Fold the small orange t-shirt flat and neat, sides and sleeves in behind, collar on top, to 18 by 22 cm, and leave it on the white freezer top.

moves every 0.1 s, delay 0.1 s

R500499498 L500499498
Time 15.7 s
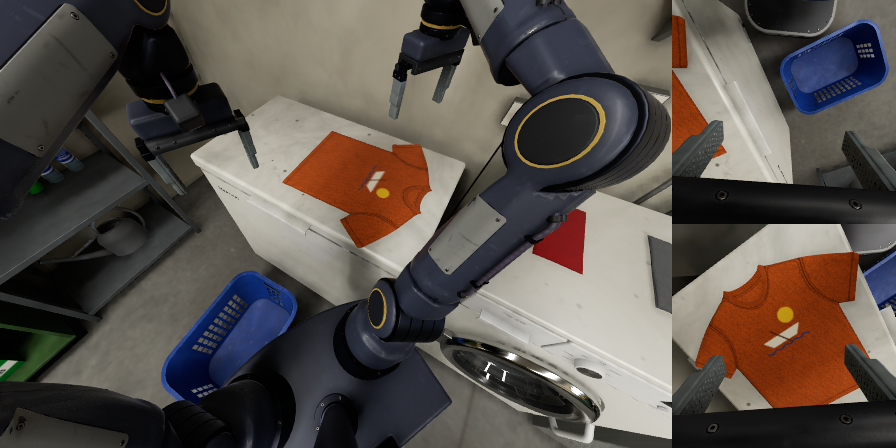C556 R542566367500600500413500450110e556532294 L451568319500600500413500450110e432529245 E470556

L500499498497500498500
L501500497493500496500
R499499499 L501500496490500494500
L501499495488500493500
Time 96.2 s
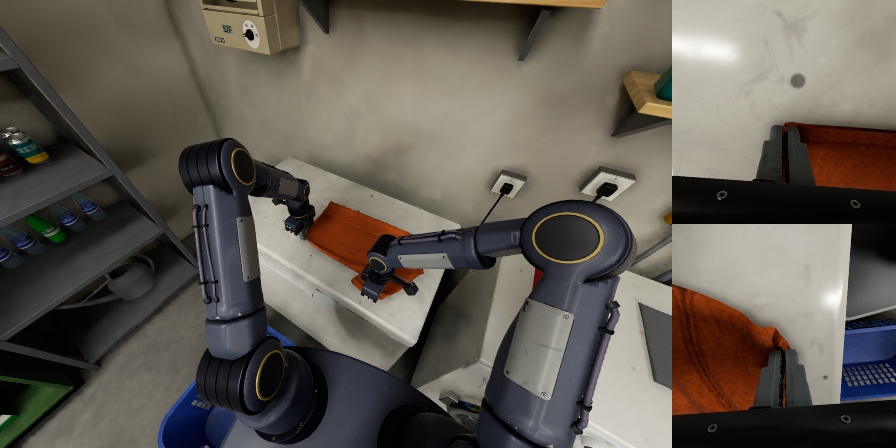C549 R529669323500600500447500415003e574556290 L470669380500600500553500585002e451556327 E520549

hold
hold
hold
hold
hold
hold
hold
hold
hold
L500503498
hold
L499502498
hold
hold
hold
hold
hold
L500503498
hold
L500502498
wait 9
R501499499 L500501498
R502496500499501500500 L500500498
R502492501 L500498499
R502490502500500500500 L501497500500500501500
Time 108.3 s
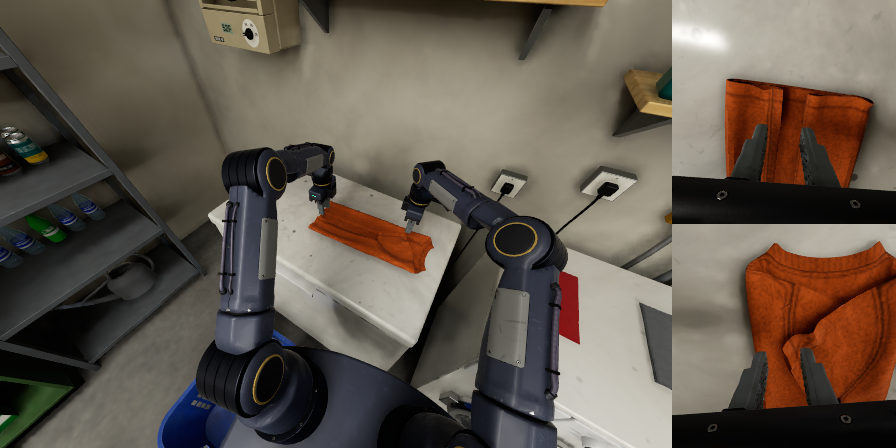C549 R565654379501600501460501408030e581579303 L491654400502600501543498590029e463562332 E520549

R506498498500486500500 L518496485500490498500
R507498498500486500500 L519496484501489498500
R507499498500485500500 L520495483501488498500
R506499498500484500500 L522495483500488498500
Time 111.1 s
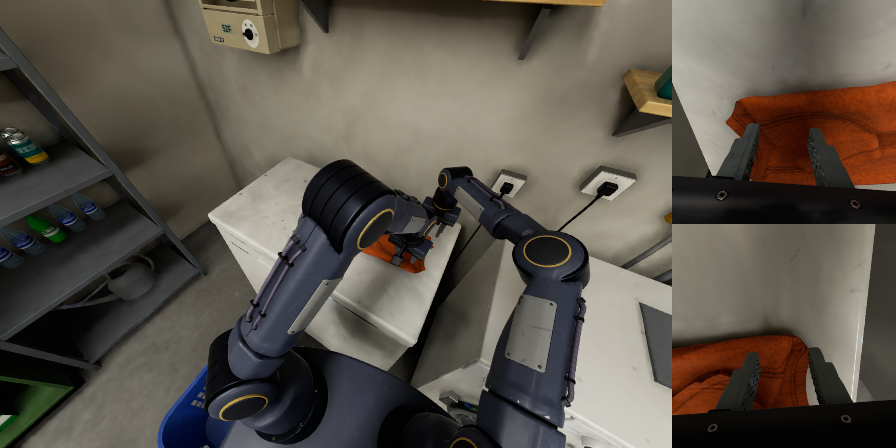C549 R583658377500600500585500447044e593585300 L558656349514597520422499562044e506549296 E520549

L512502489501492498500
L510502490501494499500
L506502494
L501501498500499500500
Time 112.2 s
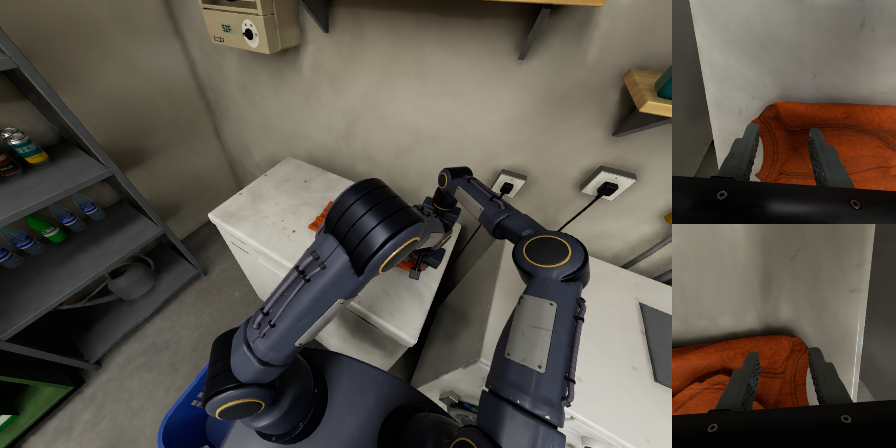C549 R583658377500600500585500447044e593585300 L563658345514597522415500553044e510551292 E520549

hold
hold
R498503498 L500502500
R497506498501500501500 L500506501501500501500
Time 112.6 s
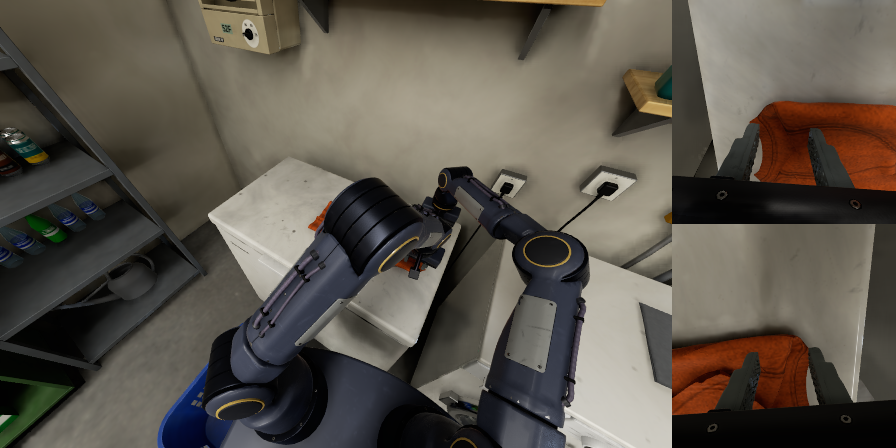C549 R582658377500600500585500447044e593585300 L563658345514597522415500553044e510551292 E520549

R497510498 L500510502
R497511498501500502500 L500511502501500501497
R497512498501500502500 L499511502501500502497
R497511497501500502497 L500510503
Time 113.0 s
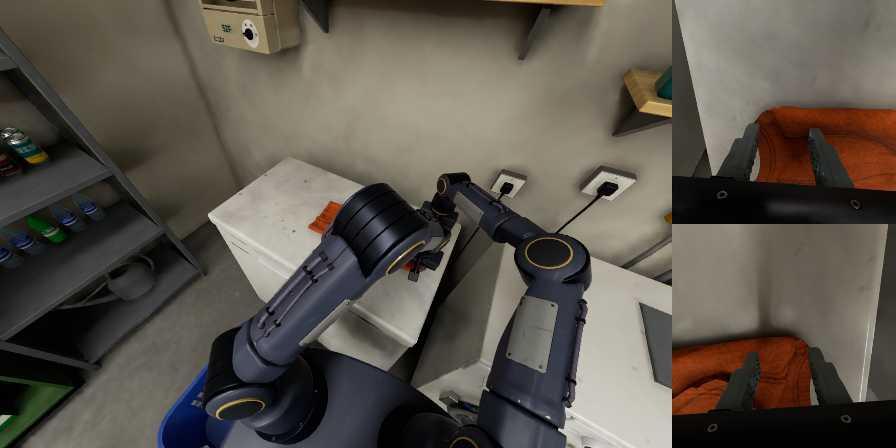C549 R582663376497600501585503447044e595587300 L563663347511597523415497553044e513554292 E520549

R497510497502500501500 L500510502501499501500
R497508498 L499508501501499501500
R498504499 L499504500
hold
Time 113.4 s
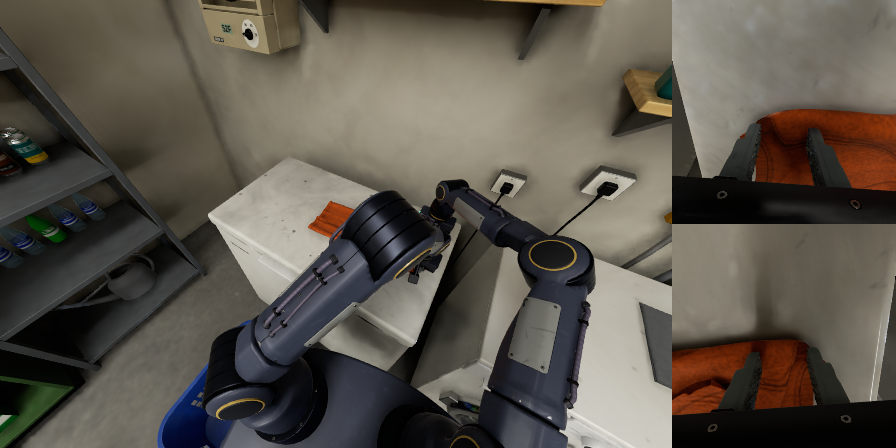C549 R581667376496600503585505447041e596588299 L563666347509597524415495552041e516556293 E520549

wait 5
R499500499 L499500500
R499501499 L499501500
R499503499 L500502500
R499503499 L500502500
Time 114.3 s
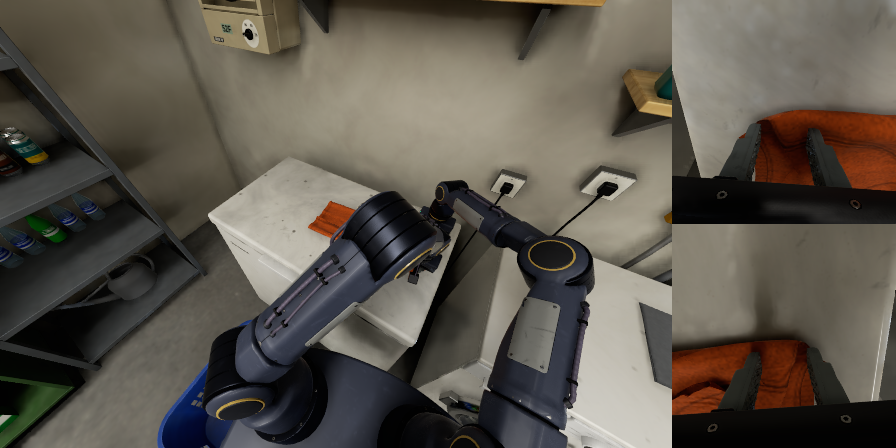C549 R581667376496600503585505447041e596588299 L563667348509597524415495552041e516557293 E520549

R499503499 L499502500
R499502499 L499502500
R499503499 L499503500
L500503501
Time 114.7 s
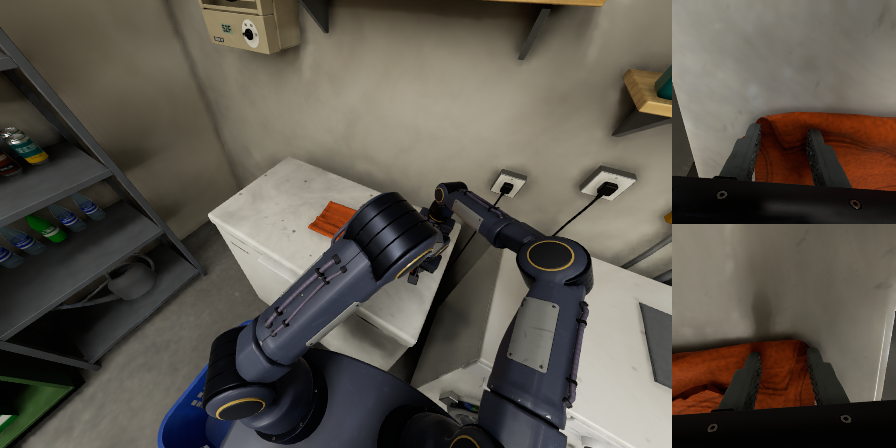C549 R581668376496600503585505447041e596589300 L563668348509597524415495552041e517557293 E520549

hold
R499503499500500501494 L499503500500500500493
hold
hold
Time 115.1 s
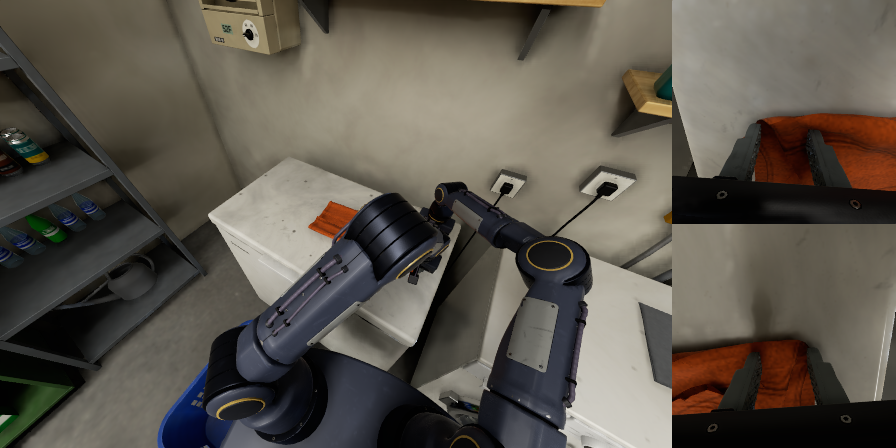C549 R581668376496600503585505447041e596589300 L564668348509596525415495552041e517558294 E520549

L499502500500500500504
hold
R499502499
R499502499500500500495 L499502499500500500496
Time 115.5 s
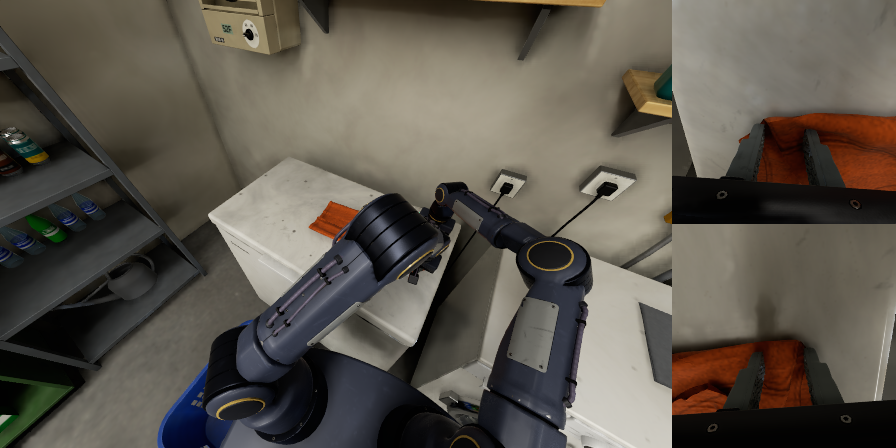C549 R581668376495600503585505447036e596589300 L564668349509596525415495552035e517558294 E520549

hold
L499502499500500499495
hold
R499503499500500500494 L499503499500500500494
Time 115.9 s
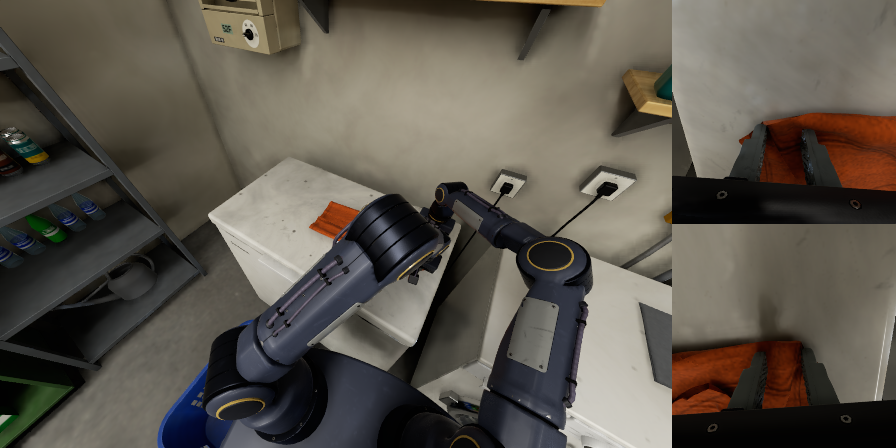C549 R581668376495600503585505447031e596589300 L564668349510596525415495552031e517558293 E520549

hold
R500502499500500500495 L499502499499500500495
hold
R500503499499500500495 L499503499499500499494
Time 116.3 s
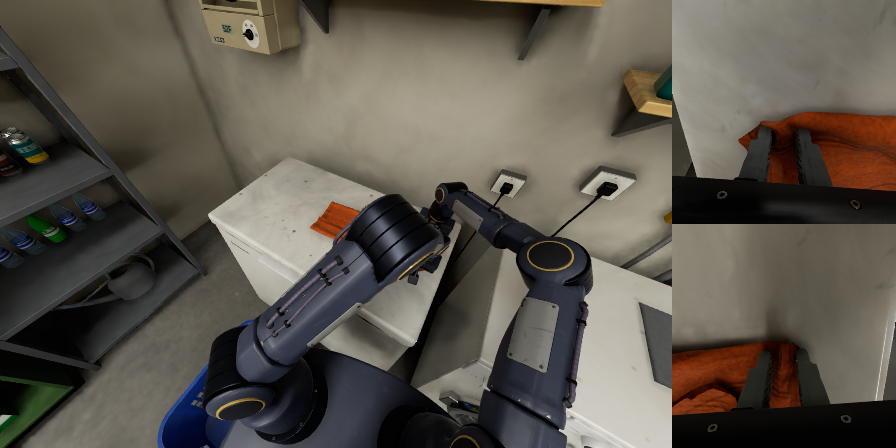C549 R581668376495600503585506447021e597589300 L563668349509596525415495552021e517558294 E520549

hold
R500502499500500499494 L499503498500500500495
hold
R500503498500500500494 L500503498500500500495
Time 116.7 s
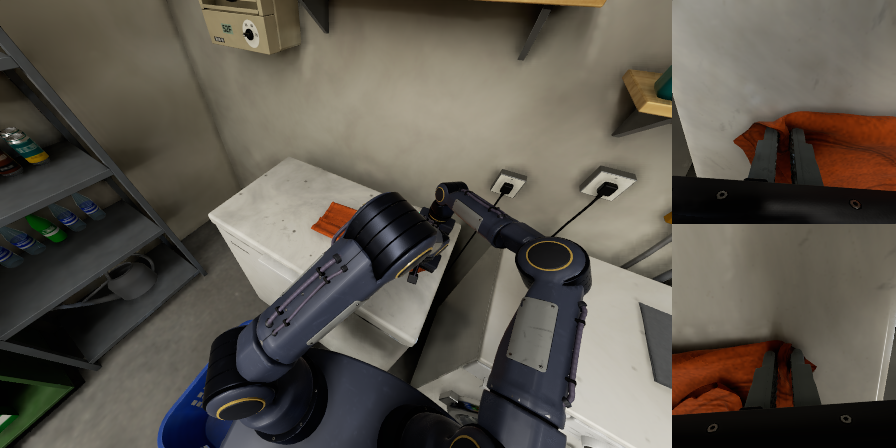C549 R581668376495600503585506447012e596589300 L563668349509596525415495552011e517558294 E520549

R500503498499500500494 L500502498500500500495
L499503499
L499503499
R500503498 L499503499499500500500
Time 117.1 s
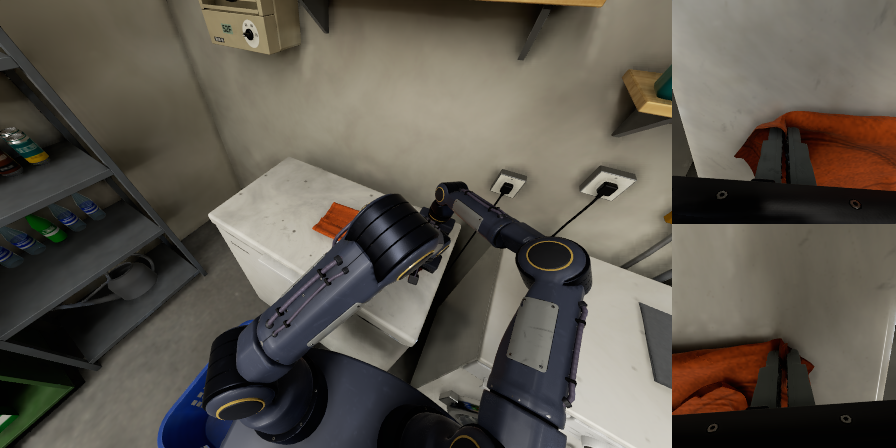C549 R581668376495600503585506447005e596589300 L564668349509596525415494552003e517558293 E520549

R500503499500500499490 L499503499
hold
L499502499
R500502498
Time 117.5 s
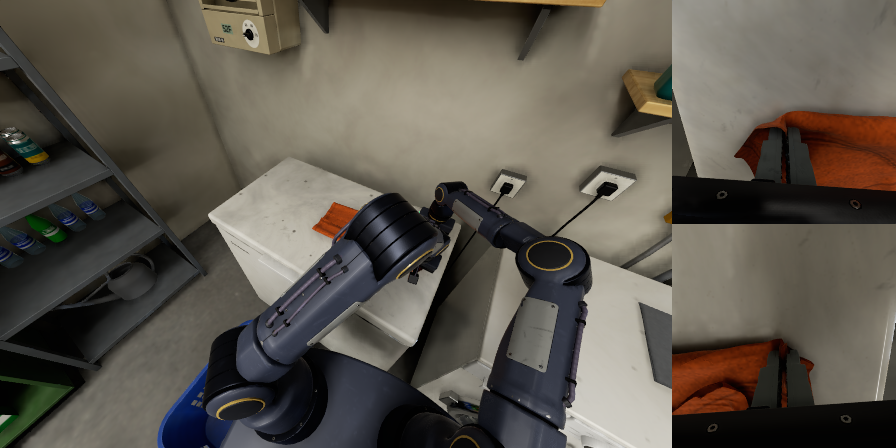C549 R581668376496600503585505447005e596589300 L564668349509596525415495552003e517558294 E520549

L499503499
hold
R500503499
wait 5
R500502498
hold
R500503499
hold
L499502499
hold
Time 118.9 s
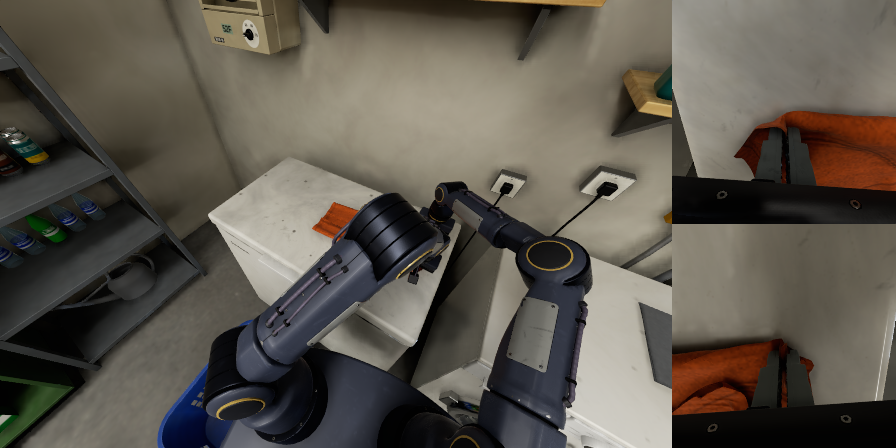C549 R581668376496600503585505447005e596589300 L564668349509596525415495553003e517558294 E520549

L499503499
hold
hold
R500502498
hold
R500503499
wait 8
R500502499
hold
hold
R500503498
hold
hold
hold
R500502499
hold
R500503499
hold
L499502499
hold
L499503499
hold
R500502498
hold
R500503499
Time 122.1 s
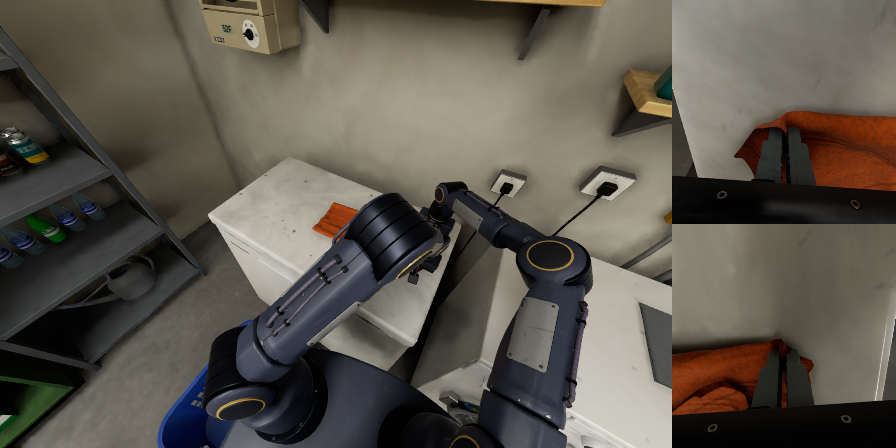C549 R581668376496600503585505447005e596588300 L564668349509596525415495553003e517558294 E520549

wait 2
R500500498 L499500498
R500497498 L499497498500500499500
R500494498501500499500 L499494498
R500491498 L499491497
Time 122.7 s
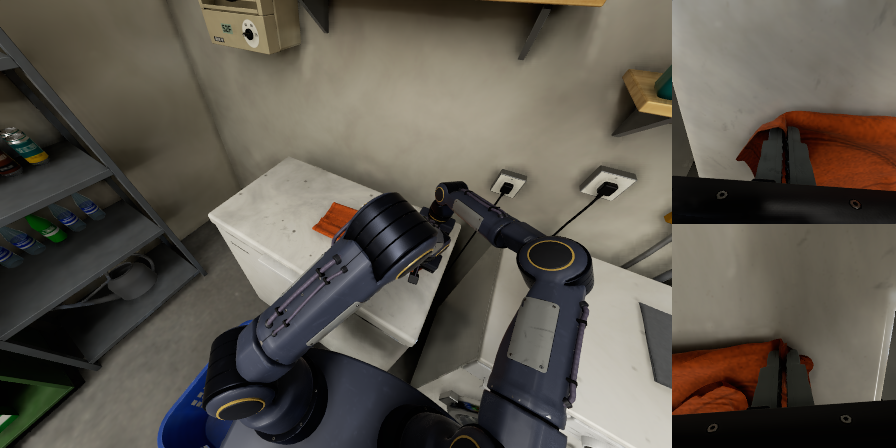C549 R581667376496600503585505447004e596587299 L563667348510596525415495552003e516557293 E520549

R500488497501500498500 L499489497501500499500
R500488497501500498500 L499488497
R499487498 L499488497501500499495
R499488498501500499500 L499488498
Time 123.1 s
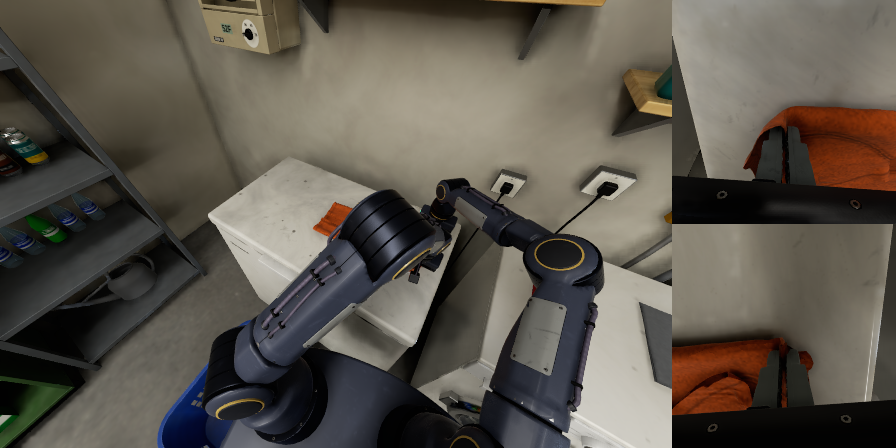C549 R581663375498600505585504447004e596584297 L563663347511596526415496553003e514554291 E520549

R499488498502500499500 L499489498500500499500
R500489498 L500490498
R500491498501500499500 L500491498500501499500
R500493499 L500492499
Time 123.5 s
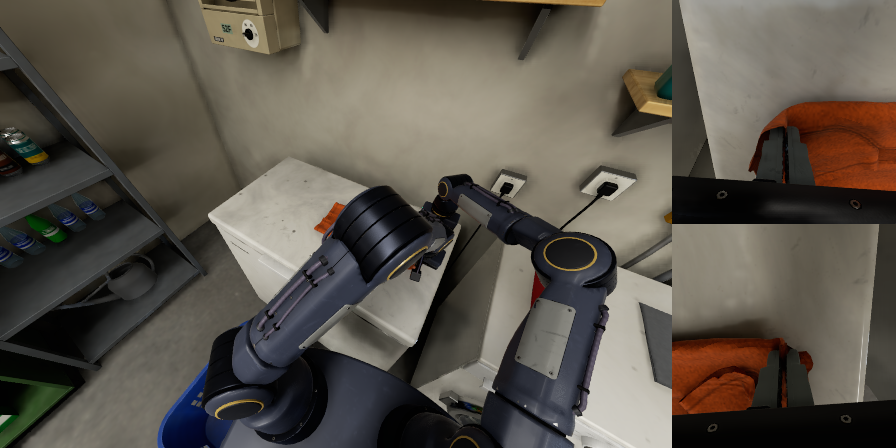C549 R581658374499600507585504447004e597580296 L564659346512596526415497553002e512551290 E520549

R499496499
L499499499
R499499499
hold
L499499499
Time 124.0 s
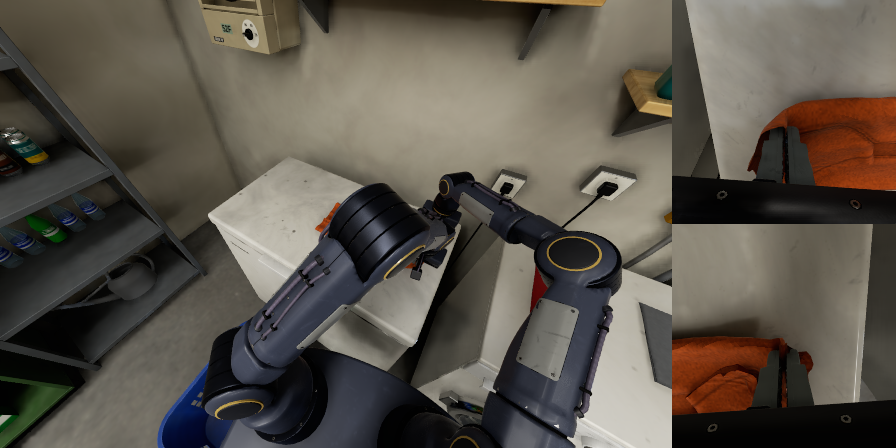C549 R581657374500600507585504447004e597580295 L564657346513596526415497553002e511551290 E520549

R499499499
R499497498501500499500 L499496498501500499500
R500494497 L499494497
R500491496 L500491496
R501490496500500499500 L500491496
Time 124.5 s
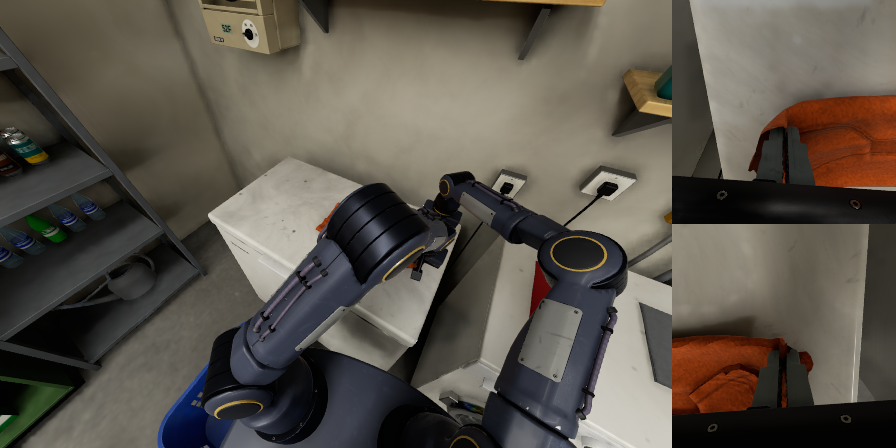C549 R582655373501600508585504447004e597578294 L564655345513595527415497553002e511550288 E520549

R500490495 L500490496
R500489494501500499500 L499489495501500499500
R501488494501500499500 L500488494
R501486494501499499500 L500487494501500499500
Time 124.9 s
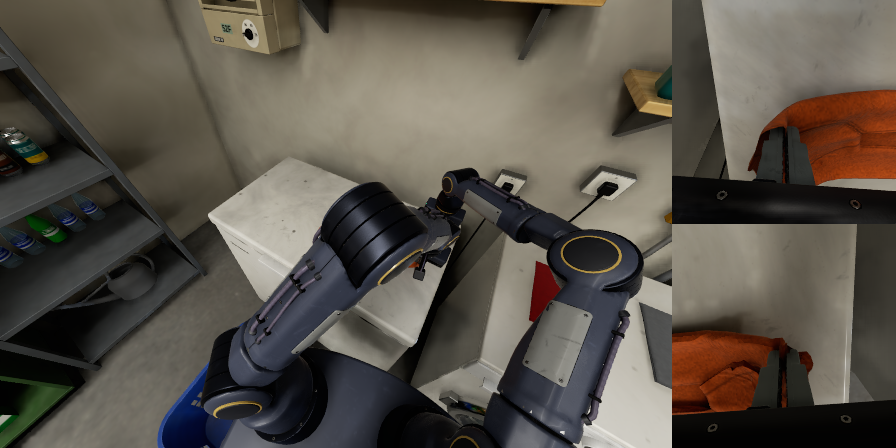C549 R582651371502600509585503447004e598574292 L564651344514595527415497553002e509547286 E520549

R501486494501499499500 L500487495
R501486494501500499500 L500486494500500499500
R501486493501500499500 L501485494
R501486493501500498500 L500486494501499499500
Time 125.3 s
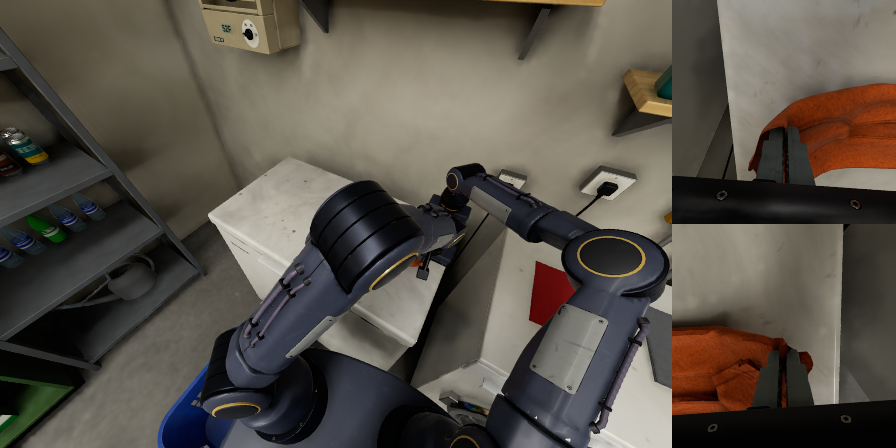C549 R583645369504599510585502448004e598570288 L565645341515595528415498553002e506545283 E520549

R501485493 L501485494
R501485493 L500485493501500498500
R501485493501500499500 L500486493
R501486493 L500486494501500499500
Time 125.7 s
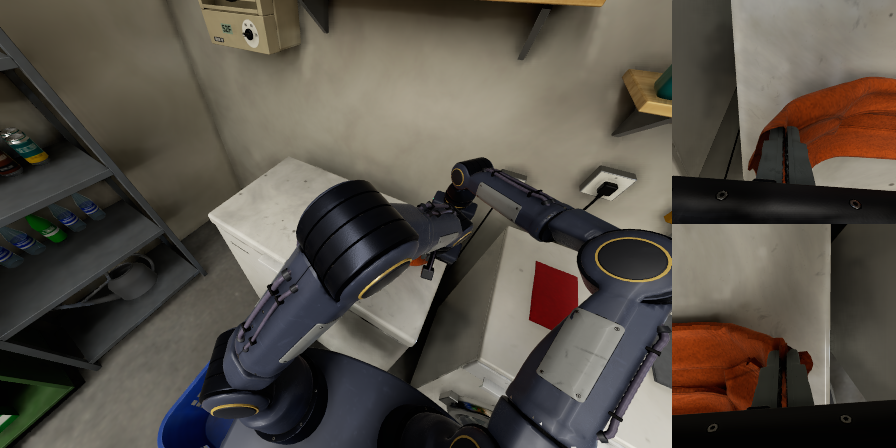C549 R584639366505599511585501448004e598566285 L565639339517594529415499553002e503542280 E520549

R501486493501500498500 L500486494
R501487494 L500487494501500499500
R501488494501500499500 L500488495
R500489494 L500489496
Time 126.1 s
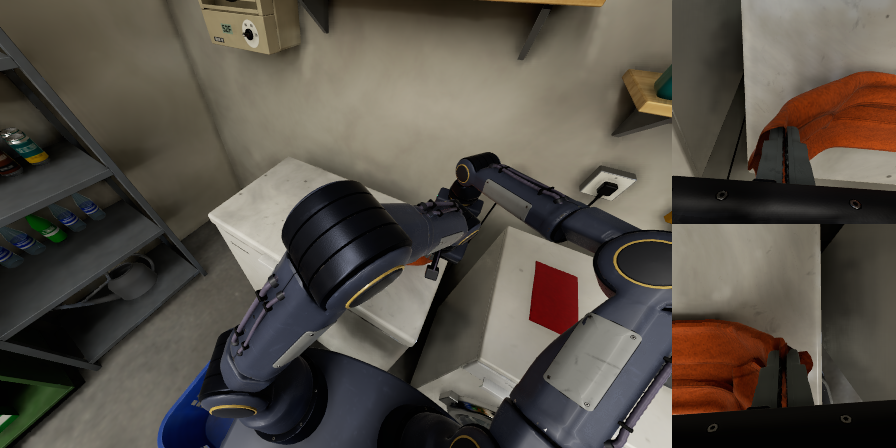C549 R585634364507599512585500447004e598562281 L566634337518594530415499552002e501540277 E520549

R500489495501500499500 L500489496500500499500
R500490496 L500490496
R500491496 L499491496501500499500
R500492496500500499500 L499493496
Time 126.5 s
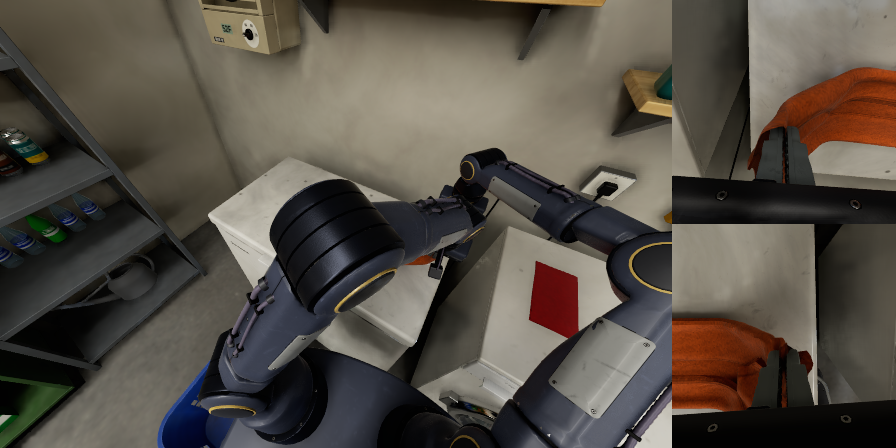C549 R585630362508599513585500447004e598560279 L566630336519593531415500552002e499539276 E520549

L499496497
hold
hold
hold
hold
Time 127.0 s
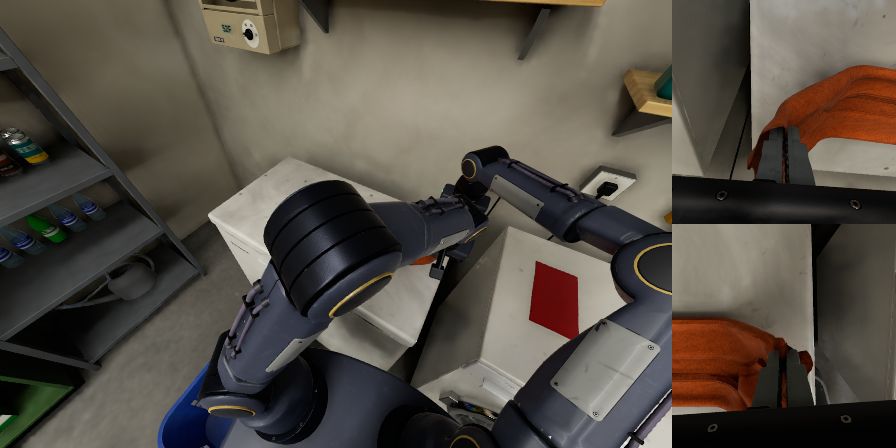C549 R585629362509599513585499447004e598559279 L566629335519593531415500552002e498538275 E520549

L499499499
hold
R501498499 L501498498
R503497497501500500500 L503497497499500500500
R504496496501500501500 L505497496
R505495495 L505496495
R504495496 L504496495
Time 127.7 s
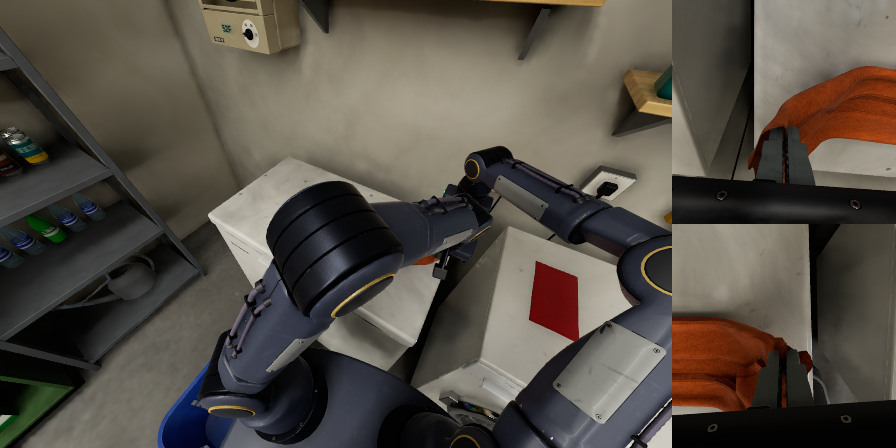C549 R587628361508599514585501447004e599558277 L568628334519593530415500552002e499539275 E520549

R502495497 L502495497
R499496500 L499496500
R496497503 L495496504
R491498506 L491498507
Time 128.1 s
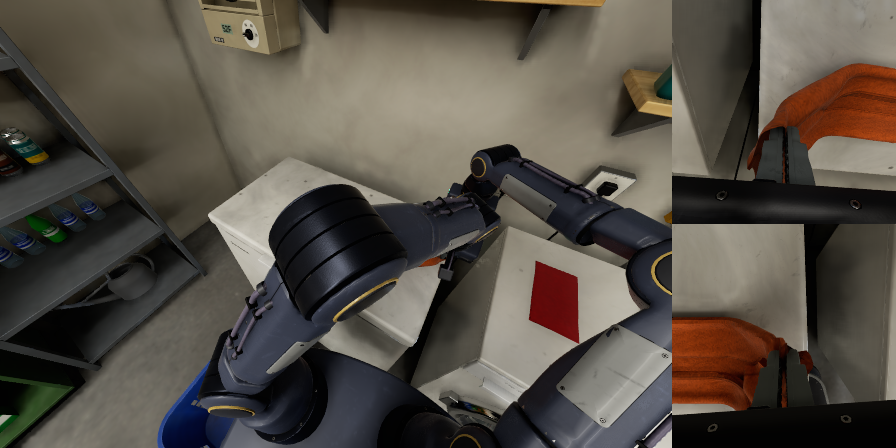C549 R588626360508599514585501447004e599558276 L569627333519593530415500553002e499539275 E520549

R488499509 L489499509
R487499510 L488500509
R488500509 L487500509
R488501508 L488501508
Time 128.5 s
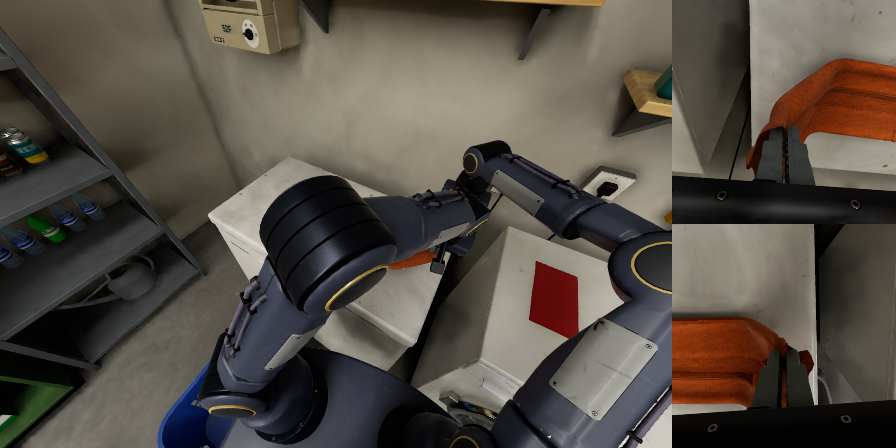C549 R584626364508599514585501447004e596560281 L565627337519593530415500553002e496538277 E520549

R489502507 L489502507
R490502507e497508511 L489502507
R490503507 L489502507
R490503507 L490503507
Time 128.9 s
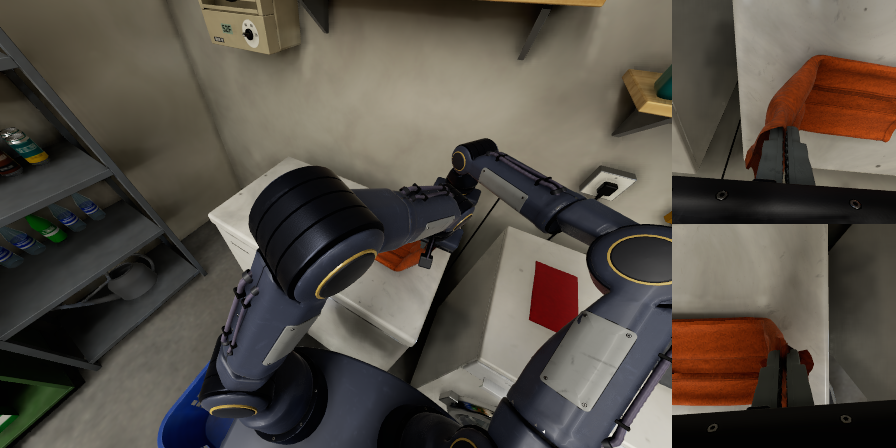C549 R580628368508599514585500447004e595562285 L560628341519593530415500552002e494537279 E520549

R490503506 L491503506
R490503506 L490503506
R490503506 L490503506
R491503507 L491503507
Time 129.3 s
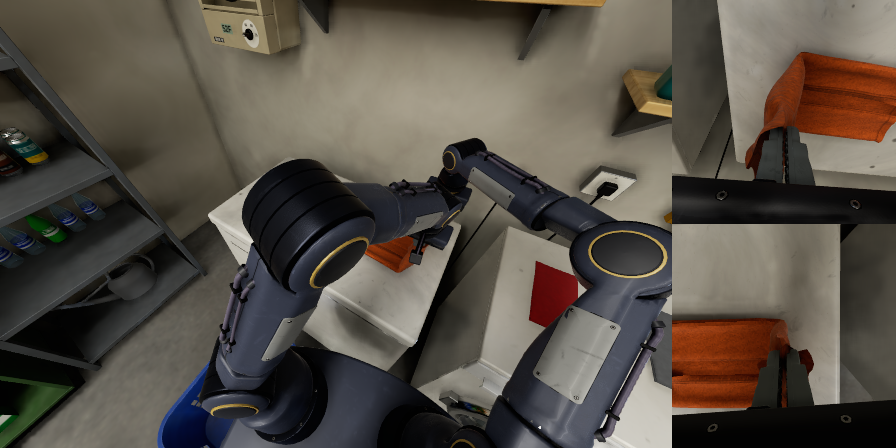C549 R576629371508599514585500447004e592564288 L556629344519593530415500552002e493537281 E520549

R491502507 L491503506
R491503505 L491503505
R492502505 L492502505
R493502505 L493502505
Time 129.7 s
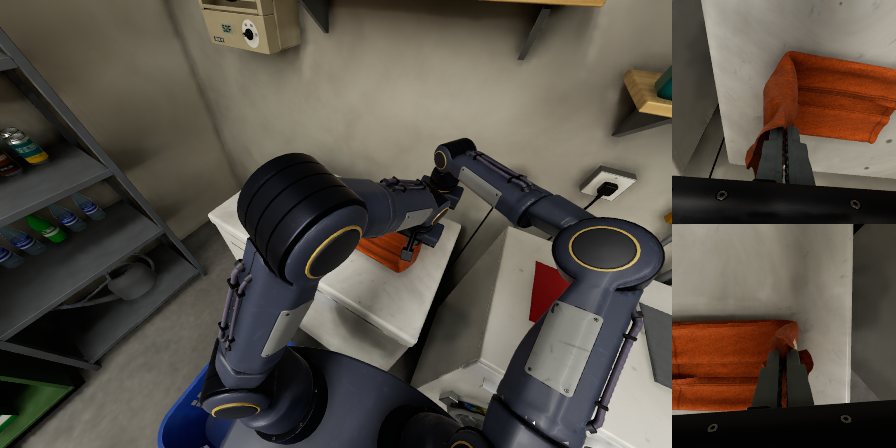C549 R572631374508599514585500447004e590566291 L553631347519593530415500552002e491537283 E520549

R493502504 L493502504
R494501503 L494501503
R495500502 L495501503
R496500502 L496501502
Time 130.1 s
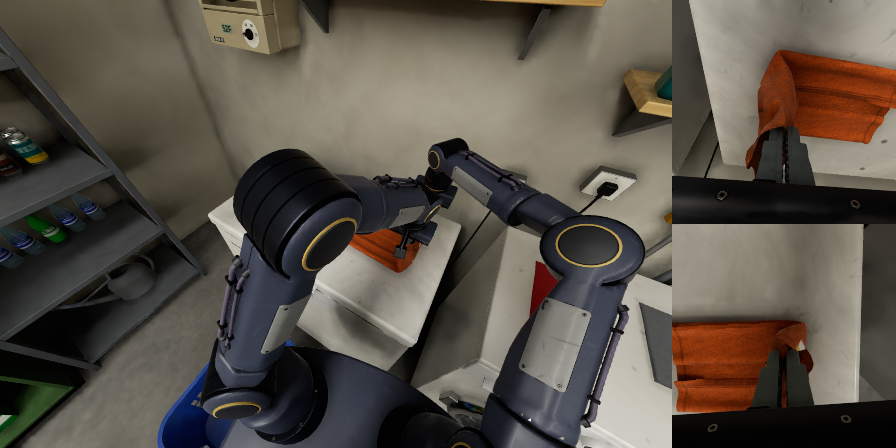C549 R570632376508599514585501447004e588567293 L551632349519593530415500552002e491537285 E520549

hold
R499500499
hold
hold
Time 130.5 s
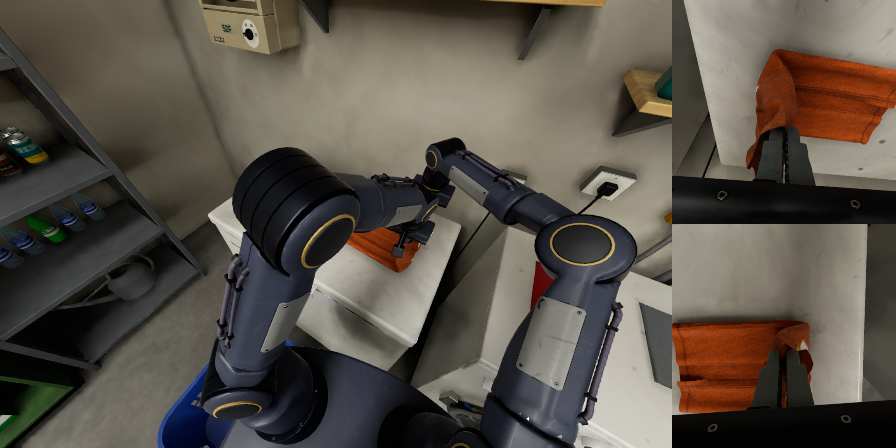C549 R569632376508599514585500447004e588567293 L550632349519593530415500553002e490537285 E520549

hold
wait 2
R496499501 L496499501
R493499504 L492499503
R490500506 L489500506
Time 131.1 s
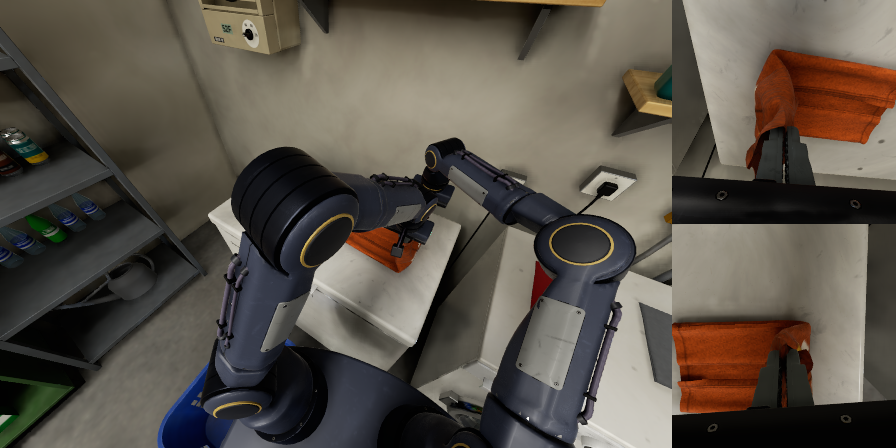C549 R568632377508599514585501447004e586568294 L549632350519593530415500553002e489536285 E520549

R489500507501500500500 L488500507501500499500
R487500508502500501500 L487500508
R484501509 L485501509
R484502511502500501500 L484503511501500500500
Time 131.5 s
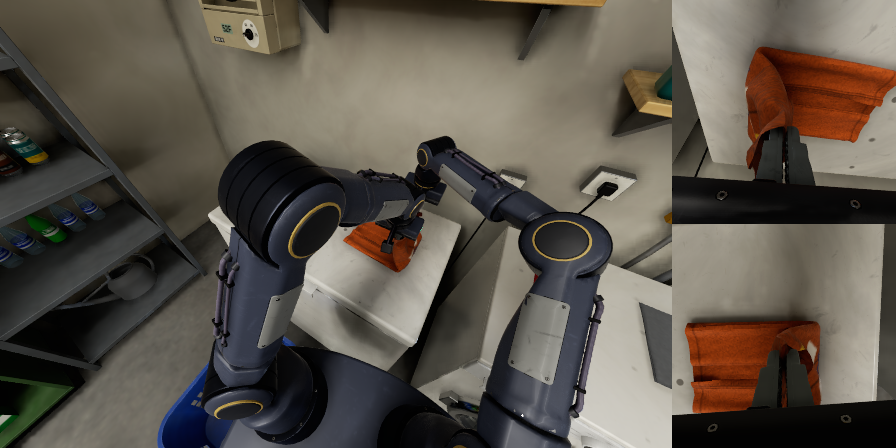C549 R563633381507599515585502447004e583570297 L543633354519593531415500553002e486536287 E520549

R483504511502500501500 L483504511
R483506511503500502500 L482506511501500499500
R482508511503500502500 L483507511
R483509511503500502500 L483510511501500500500
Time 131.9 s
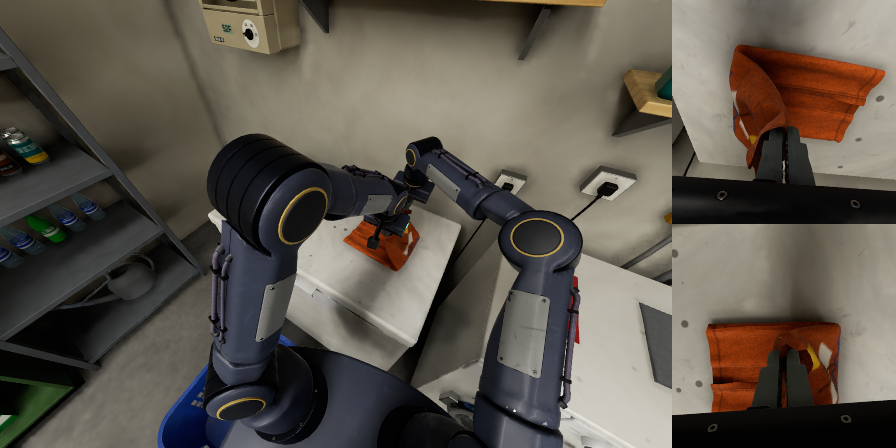C549 R556635386505598519585506447004e578573301 L536635359520592532415500553002e483536291 E520549

R484511510502500502500 L484511510501500500500
R486512509502500502500 L485513509
R486514508502500501500 L487513508
R489514507502500501500 L488514507
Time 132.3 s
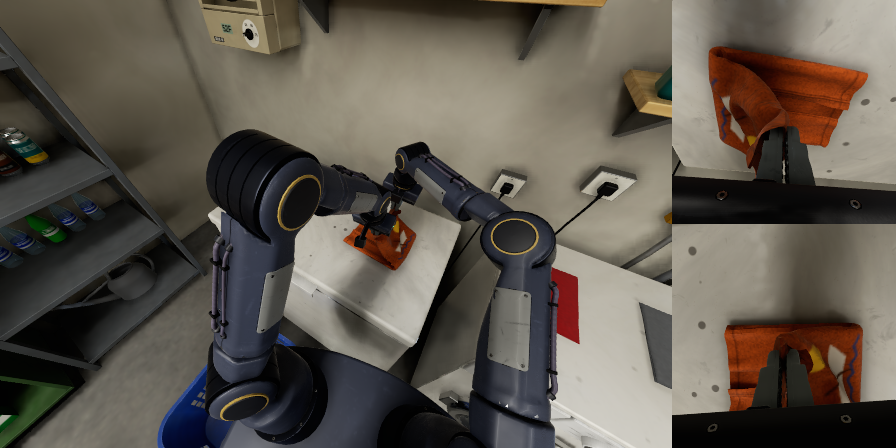C549 R549641390503598521584509447004e574577304 L530641364520592533415500553002e482537295 E520549

R490513506502500501500 L490513506
R492512505502500501500 L491513505
R492511504 L493511504
R494509503 L494509502
